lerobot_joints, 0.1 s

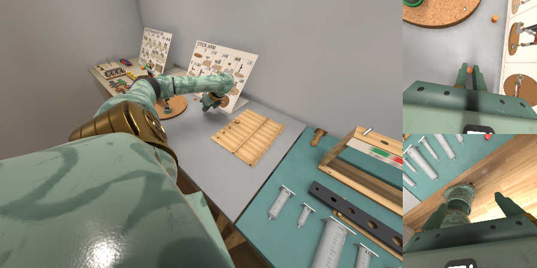R joints 126 58 -76 134 -106 131 -146, 346 -222 254, 0 0 -100, 0 -100 0, 110. L joints 35 77 -24 97 95 -127 -20, 427 611 37, -12 49 -86, 96 26 1, 14. Torso joints 203. Base. Head 66 46. Camera 161 74 457, 28 64 -72, 91 -41 0
{"right_j1.pos": 126.4, "right_j2.pos": 58.1, "right_j3.pos": -75.7, "right_j4.pos": 134.5, "right_j5.pos": -105.6, "right_j6.pos": 131.3, "right_j7.pos": -145.9, "right_grip.pos": 100, "left_j1.pos": 35.0, "left_j2.pos": 76.7, "left_j3.pos": -24.0, "left_j4.pos": 97.0, "left_j5.pos": 94.8, "left_j6.pos": -126.8, "left_j7.pos": -19.6, "left_grip.pos": 12, "t1.pos": 203.3, "forward.pos": 0.0, "left.pos": 0.0, "turn_left.pos": 0.0, "pan.pos": 66.0, "tilt.pos": 45.8}

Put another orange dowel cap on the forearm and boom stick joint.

{"right_j1.pos": 126.4, "right_j2.pos": 58.1, "right_j3.pos": -75.7, "right_j4.pos": 134.5, "right_j5.pos": -105.6, "right_j6.pos": 131.3, "right_j7.pos": -145.9, "right_grip.pos": 100, "left_j1.pos": 34.2, "left_j2.pos": 78.8, "left_j3.pos": -25.7, "left_j4.pos": 101.9, "left_j5.pos": 91.9, "left_j6.pos": -129.3, "left_j7.pos": -12.2, "left_grip.pos": 0, "t1.pos": 203.3, "forward.pos": 0.0, "left.pos": 0.0, "turn_left.pos": 0.0, "pan.pos": 65.9, "tilt.pos": 45.8}
